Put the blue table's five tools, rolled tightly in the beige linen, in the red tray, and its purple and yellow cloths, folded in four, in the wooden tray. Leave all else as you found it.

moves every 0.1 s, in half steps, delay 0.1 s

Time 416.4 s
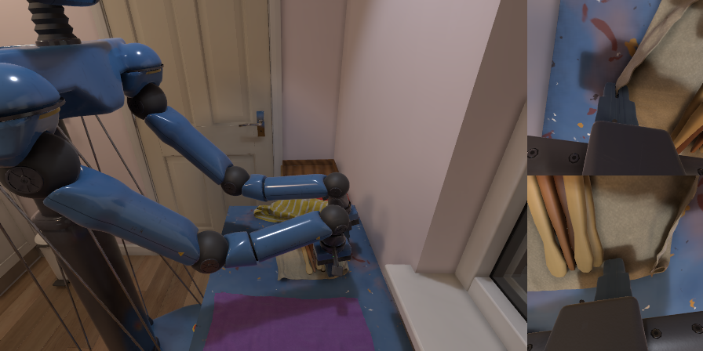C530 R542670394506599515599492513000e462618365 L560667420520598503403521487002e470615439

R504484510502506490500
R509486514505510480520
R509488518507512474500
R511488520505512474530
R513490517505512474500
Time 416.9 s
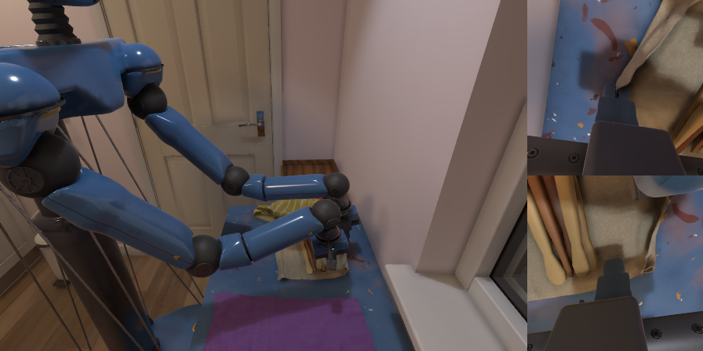C530 R544667397523596517597476504000e455624365 L560667420520598503403521487002e470615440

R513494513505512474528
R508502506503508476500
R506508500503504478503
R506512500501504478500
R506510500501504478500
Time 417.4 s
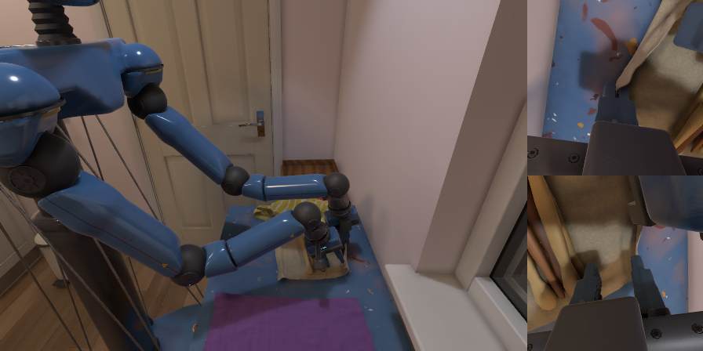C530 R547667399545587517589455496036e445630363 L560666420520598502403521487002e470615439

R504506500501502486500
R504502500
R508500500500500498500
R512498499500502498500
R514498499500502498500
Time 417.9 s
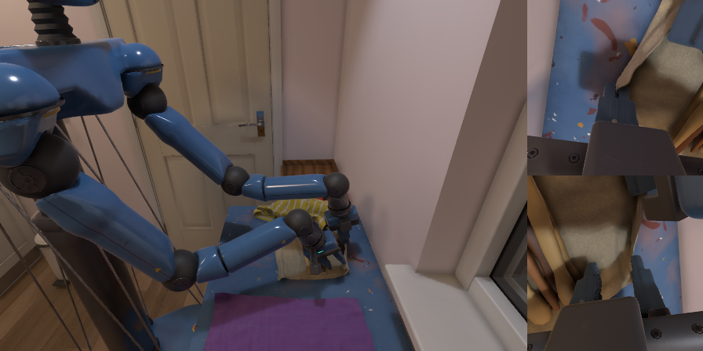C530 R549668399553583517585447494036e443631363 L560666420521598503403521487002e470615439

R516498501500500498500
R516496501500500498500
R516496501500500498500
R510498500500500498500
hold
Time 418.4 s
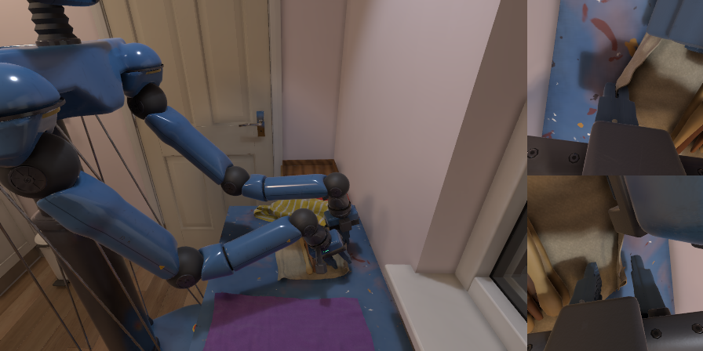C530 R553668399555582517584445494036e446630364 L560667420521598503403521487002e470615439

hold
hold
R500500502500500500494
R502502502
R504504502500500500493
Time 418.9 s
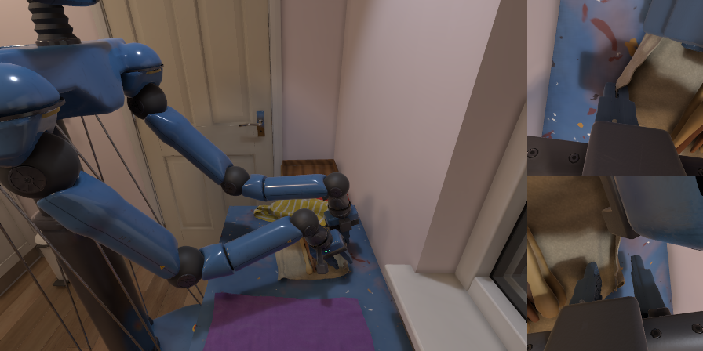C530 R554668399555582517583445494036e446630364 L560666420521598503403521487002e470615439

R502504500
R502504500500500500493
R502504500
R502504502500500500493
R502504502
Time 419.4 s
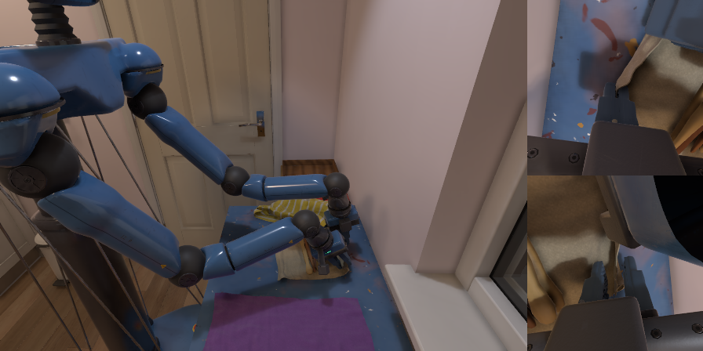C530 R555669400555582517583445494015e447629364 L560666420521598503403521487002e470615439

R502502500500500500494
hold
R500500500500500500497
hold
R500500502500500500497
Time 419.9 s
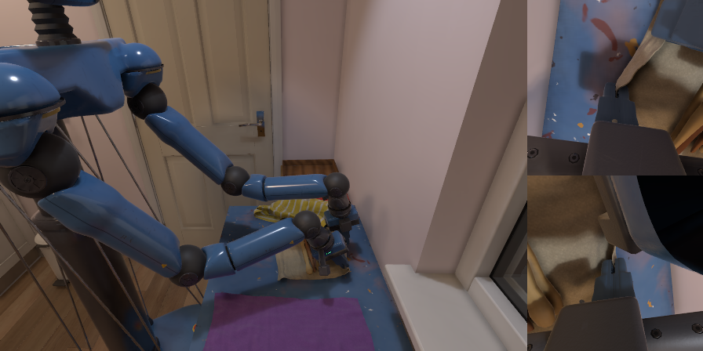C530 R555670400555582517583445494002e447629364 L560667420520598503403521487002e470615439

hold
hold
R500498500500500500504
hold
hold
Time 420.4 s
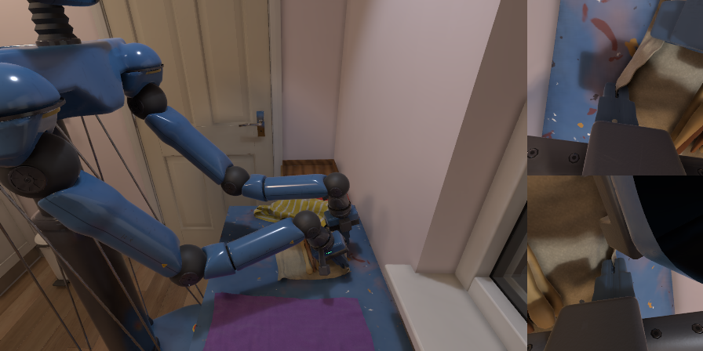C530 R555670400555582517583445494002e448629364 L560667420520598503403521487002e470615439

hold
hold
hold
hold
R496488498500494498500 L494492500496504494500
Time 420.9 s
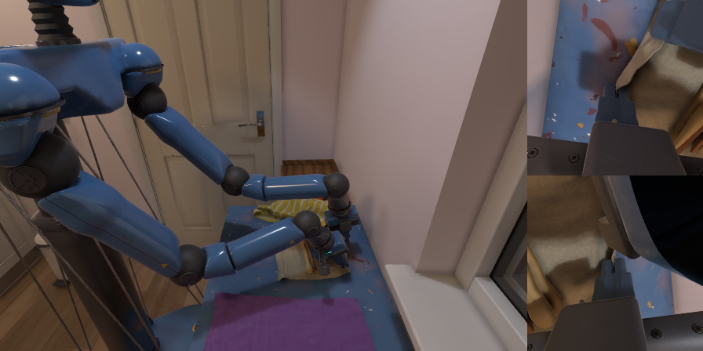C530 R555670400555582517583445494002e448629364 L560667420520598503403521487002e470615439

R494476498502490498500 L490484500494508490500
R492472500504488500500 L486482501491508488500
R492474500502488500500 L486482501491508488500
R490478500502488500500 L486486501493508488500
R490480500502490500500 L488486499493510488500
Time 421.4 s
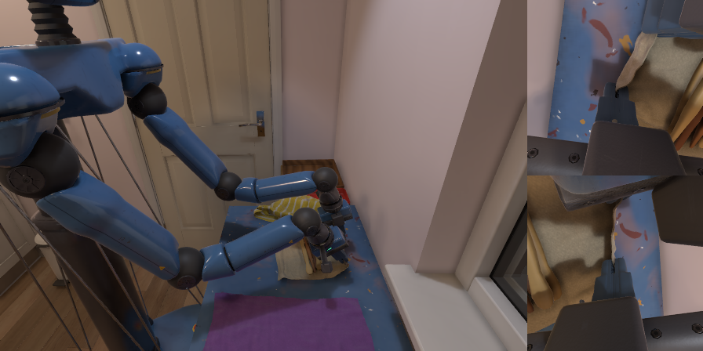C530 R553663400554581524583444502002e446630362 L556662420531595494405531493002e462623443

R490482500502494498500 L488486499491510488500
R488482499502498496500 L486486499491508488500
R484482499500500496500 L484486501496504490500
R480482499500500496500 L482486501500502490500
R480484501 L482488499502500490500
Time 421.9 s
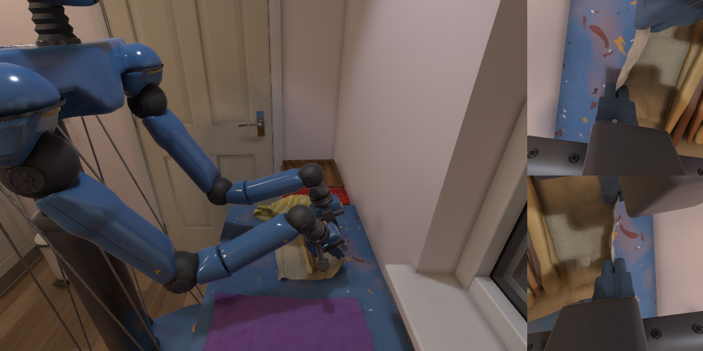C530 R549657400556579526581442503002e443632361 L552658420541590487409541497002e454629445

R480486499500500498500 L482488499502500492500
R478488499500500496500 L482488499500500492500
R478490499500500496500 L482488501500500492500
R476492499500500496500 L480488501500500490500
R478494499500500496500 L480488499502500490500
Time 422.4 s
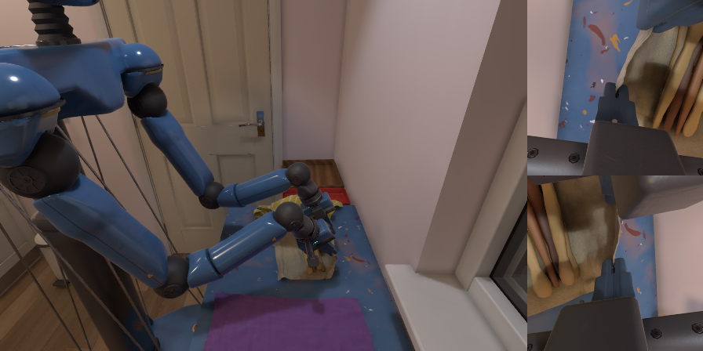C530 R543655399558577526579439503002e437635360 L547655420548587487412548496002e446633446

R478498499500500496500 L480490497502500492500
R478500501500500494500 L480492499500500492500
R476502501500500494500 L482494499500500490500
R476502499502500494500 L482496499502500490500
R476506497 L480498499502500492500
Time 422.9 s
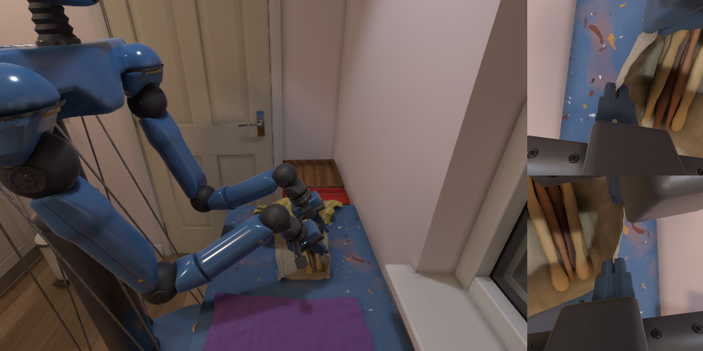C530 R537655399562574527576435503002e429638358 L541653420556582488417556497002e438636447

R476508499500500496500 L480500499500500492500
R478508499500500494500 L480502499500500492500
R478508499500498494500 L480502501500500492500
R478508499500498494500 L480504501500500492500
R480508499500500494500 L478506501502500492500
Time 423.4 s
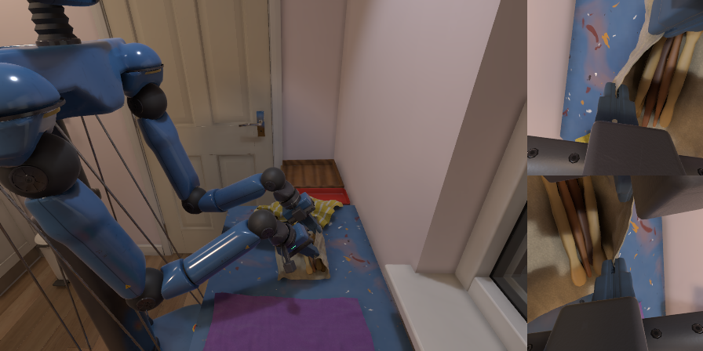C530 R530658399566570527572431503002e421640356 L535654419562578488422562497002e430639449

R480512499500500496500 L478506501502500492500
R482514497500500496500 L480506499500500492500
R482516497500500496500 L480506499500500492500
R482518499500500494500 L480508501502500494500
R484520499 L482508501502500492500
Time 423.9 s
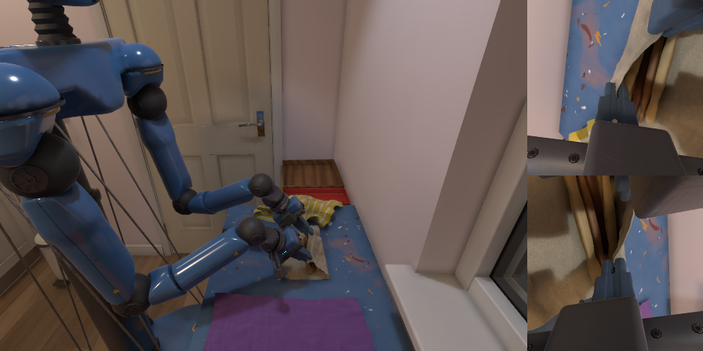C530 R525661399569567527569428503002e414641353 L530656419566574488426567498002e420641452

R486520499500500496500 L484508501500498492500
R488520499500500496500 L484510501500498494500
R490518498500500496500 L482514501500500494500
R492516498 L482518501500500494500
R492514498 L484518501
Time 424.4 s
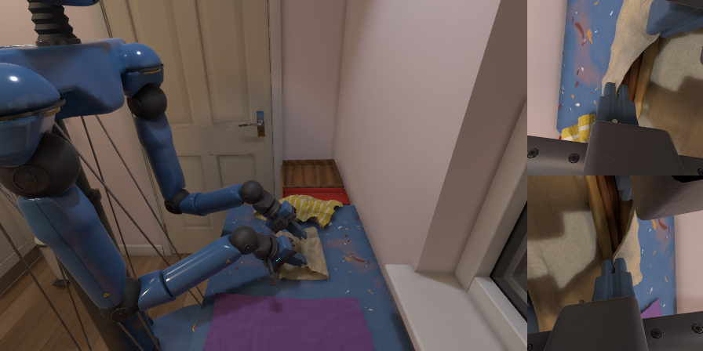C530 R522666399571565528567426503002e409642351 L525660419571569488430571497002e412642454

R494514498 L484520501500500496500
R496514498 L484522499502500494500
R498510500 L486520499
R498508500 L490518500500500496500
L492516500
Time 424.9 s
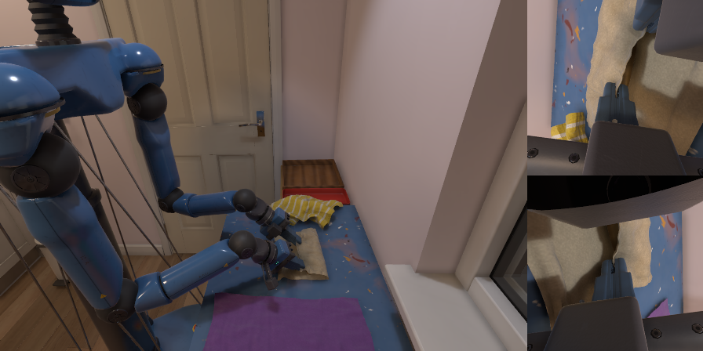C530 R521670399571565527567426503002e407642351 L521665419574567489433574498002e406642457

L494516498
L496514498
L496514500
L496512500
L498510500
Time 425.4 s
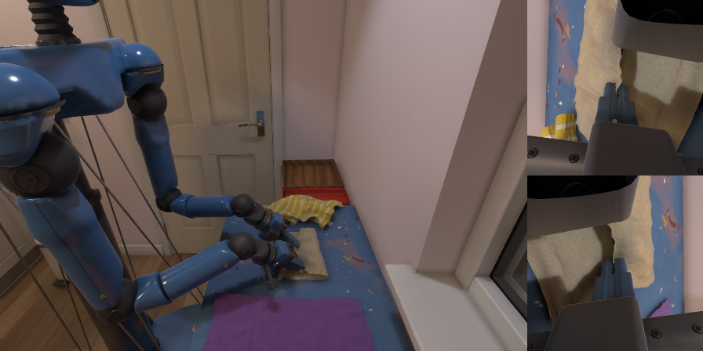C530 R521670399571565527567426503002e407642351 L520669419574566488433574497002e404642458

hold
hold
hold
R500500500500502500510 L498500500500500500510
R500500500500502500506 L498500500500500500506
hold
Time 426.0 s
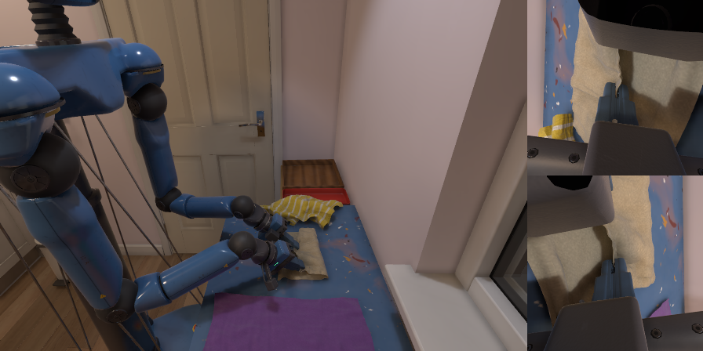C530 R521670399571565527567426502002e407642351 L520670419574566488433574497002e404642458

L500498500
R498500500
R498498500500500500506 L498498500500500500503
R496494498500500500507 L494494500500500500507
R490490496 L490490502
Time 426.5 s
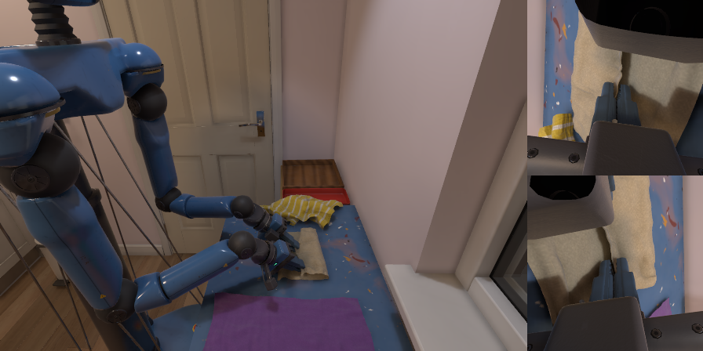C530 R521669398571565527567426502006e407642351 L519669419574566488433574498011e403642458

R484486495500500498508 L484486503500500500503
R478480493 L478480503
R482482493 L480482503
R492492496
hold
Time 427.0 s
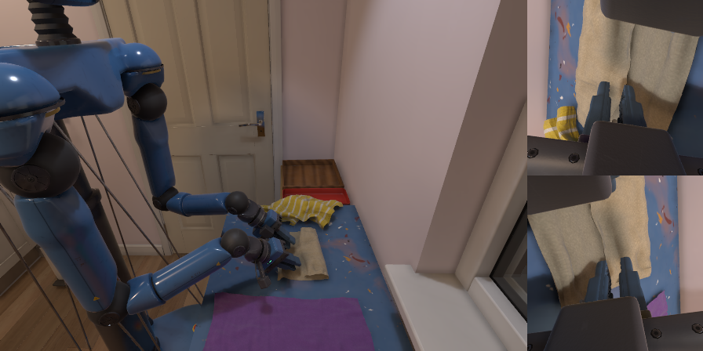C530 R516665397571565527567425502014e403642349 L515666420574566488433574498014e400642460

hold
hold
hold
hold
R500494500 L498494500
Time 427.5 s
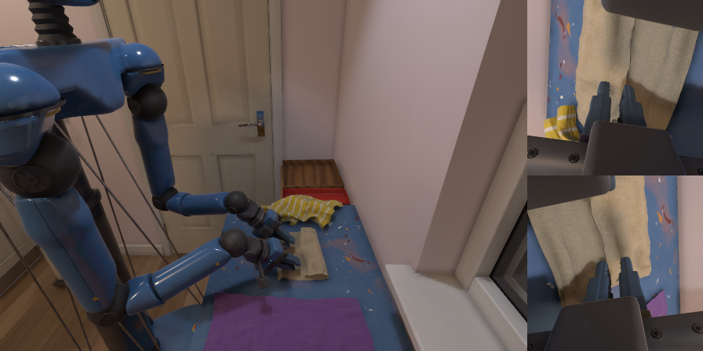C530 R517666397571565527567425502014e403642349 L515666420574566488433574498014e400642460

R500480500e502484500 L500480500e498482500
R500464500e500464500 L500466500e500464500
R500456500e500456500 L500456500e500456500
R498458500e500458500 L498458500e500458500
R498466500e500462500 L500466500e498462500
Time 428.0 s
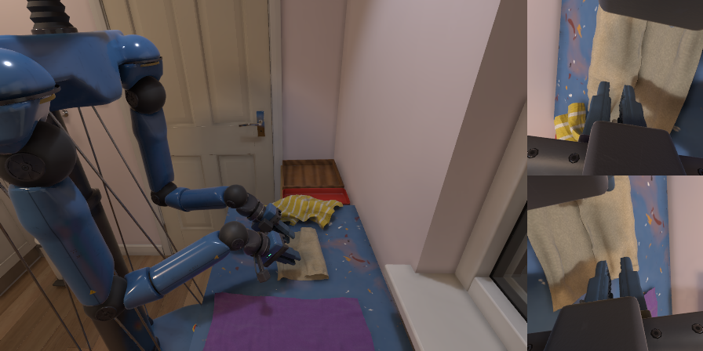C530 R517657397571565527567425502014e403634349 L515658420574566488433574498014e400633460

R500482500e500478500 L500482500e498478500
hold
hold
hold
hold
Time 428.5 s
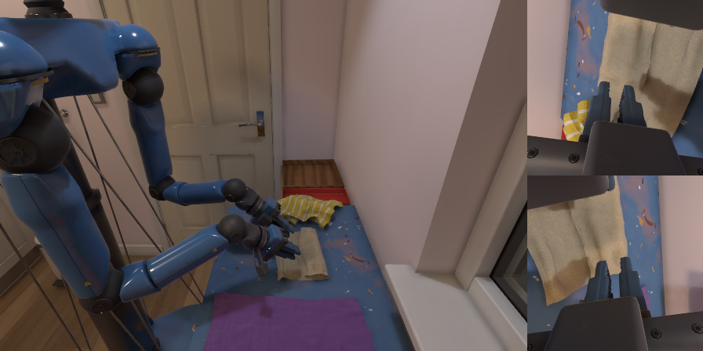C530 R517654397571565527567426502014e403631349 L515654420574566488433574498014e400631460

R506504506497500514509 L511502516503498514509
R514508509491502526519 L521506531505496530518
R521510511489504530500 L526506537506496538500
R519512513489504532528 L526506535504496538527
R517508511489504530500 L524506535506496536500
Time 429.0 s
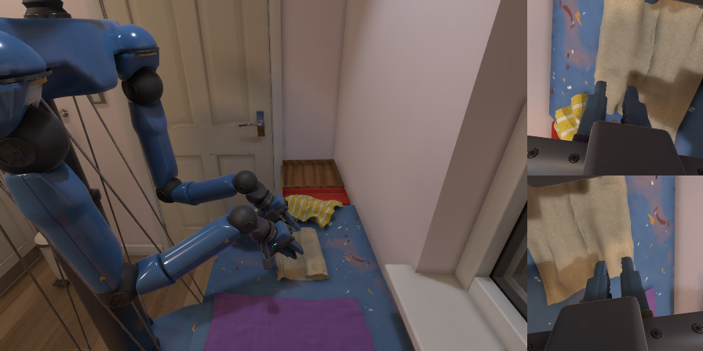C530 R520656399558579521580440505031e417629355 L519655426558581492418558498035e415631454

R515506511491504530513 L522504535506498536510
R513506511491504530500 L522502535506496536500
R513504511489504530509 L522502535506496536509
R515506511489504530500 L522504535506496536500
R517506511491504530509 L519502533505496534500
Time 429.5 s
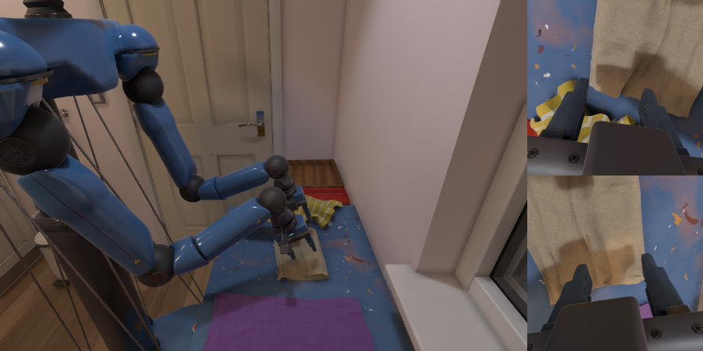C530 R524658402533594511594466506060e436623364 L525657436527596498404527497060e438625451

R515504511491504530500 L511500520503498520500
R513504511489504530509 L502498506
R513502511489504530500
R510500510491502526500
R506500506495502516500 L500500500500500500500
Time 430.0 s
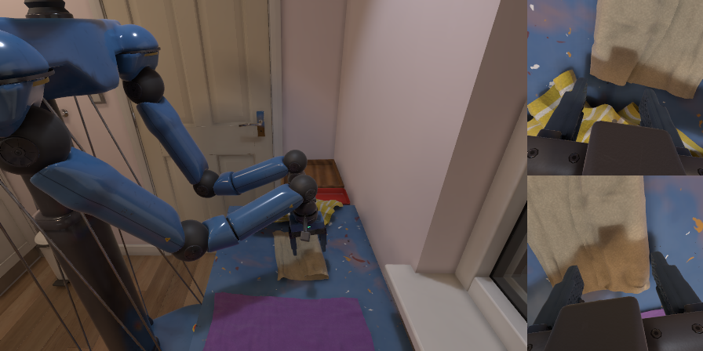C530 R528660406502600500600498504078e455610373 L527657440515599500401515496060e444623451

R502500502
hold
hold
hold
hold
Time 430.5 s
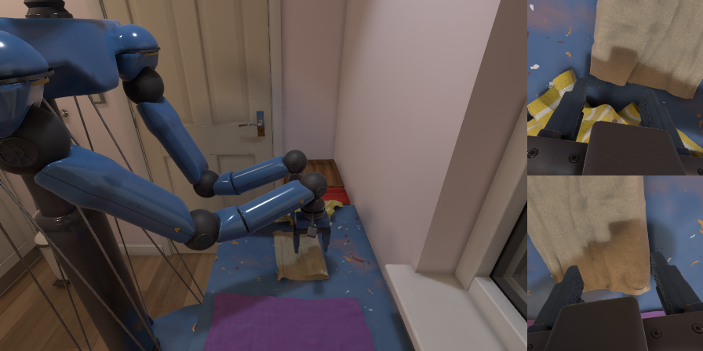C530 R528660406500600500600500504078e456609373 L527657440514599500401514496060e444623451

R505508512 L504496504500500506500
R507516522 L510494510500500510504
R507516524 L513492511501500512500
R505516522 L511492512499500512506
R505514518 L511490512499500512500
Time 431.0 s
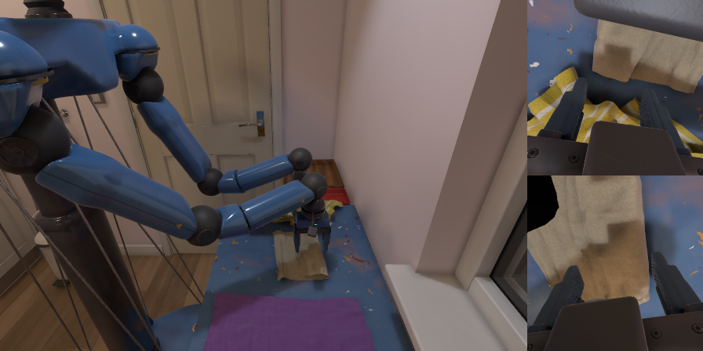C530 R530663410499600499600501504078e458607376 L530656442507600500400507496064e450620451

R505512516 L508492510501500512500
R502514510 L504494506
R500514506
R500514504
R500514500
